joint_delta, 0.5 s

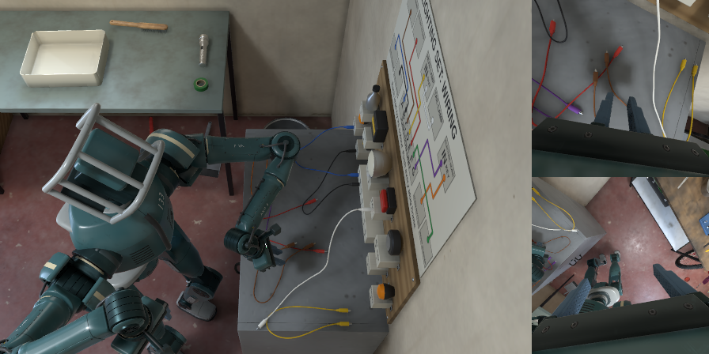R joints 160 49 -118 100 -42 111 -131, 322 -252 1339, 0 0 -100, 0 -100 0, 110. L joints 88 36 -102 127 55 -103 132, 412 174 987, 43 36 -83, 66 -75 1, 25. Torso joints 451. Base. Camera 671 -365 2421, -26 46 -85, 88 47 -1

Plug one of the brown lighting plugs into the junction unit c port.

R501499501497501502499500 L486617479421474558466500 T498 B500500500
